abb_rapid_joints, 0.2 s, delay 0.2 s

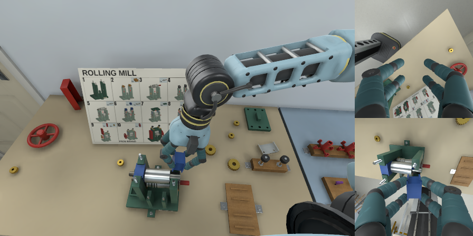R joints 107 50 -102 135 -75 70 8, 308 -78 1085, -9 23 -97, -28 -94 -20, 19, tips 19 -17 129, 19 18 131, -19 18 131, -19 -18 130. L joints 98 98 -83 125 -82 103 58, 334 400 1130, 0 0 -100, 87 50 0, 35, tips 18 26 131, 19 -25 131, -19 -26 131, -19 26 131. Torso joints 790. Base. Camera 126 -19 1484, 60 -17 -78, -28 -96 0
T_ROB_R: MoveAbsJ [106.8,50.0,-101.8,134.9,-74.7,70.5,7.7], vmax, fine, tool0;
T_ROB_R: g_MoveTo 19.3;
T_ROB_R: Set_thumb [19.2,-17.2,129.3];
T_ROB_R: Set_index [18.6,18.4,130.6];
T_ROB_R: Set_middle [-18.6,17.9,130.6];
T_ROB_R: Set_ring [-18.6,-17.7,130.3];
T_ROB_L: MoveAbsJ [98.5,98.4,-83.4,125.5,-82.3,103.1,57.7], vmax, fine, tool0;
T_ROB_L: g_MoveTo 35.0;
T_ROB_L: Set_thumb [18.5,25.8,130.9];
T_ROB_L: Set_index [18.6,-25.4,130.9];
T_ROB_L: Set_middle [-18.6,-25.6,131.2];
T_ROB_L: Set_ring [-18.6,25.6,131.1];
Set_torso [790.0];
Set_base [0.0,0.0,0.0];

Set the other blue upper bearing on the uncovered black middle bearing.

T_ROB_R: MoveAbsJ [104.2,48.7,-105.3,135.2,-79.6,66.4,12.0], vmax, fine, tool0;
T_ROB_R: g_MoveTo 4.5;
T_ROB_R: Set_thumb [19.0,13.8,111.2];
T_ROB_R: Set_index [18.6,-27.4,93.7];
T_ROB_R: Set_middle [-18.6,-27.9,93.3];
T_ROB_R: Set_ring [-18.6,27.7,94.6];
T_ROB_L: MoveAbsJ [98.6,98.5,-83.3,125.5,-82.2,103.2,57.6], vmax, fine, tool0;
T_ROB_L: g_MoveTo 35.6;
T_ROB_L: Set_thumb [19.1,26.5,130.9];
T_ROB_L: Set_index [18.6,-25.7,130.6];
T_ROB_L: Set_middle [-18.6,-26.5,131.1];
T_ROB_L: Set_ring [-18.6,26.7,130.9];
Set_base [-0.2,-0.1,0.0];
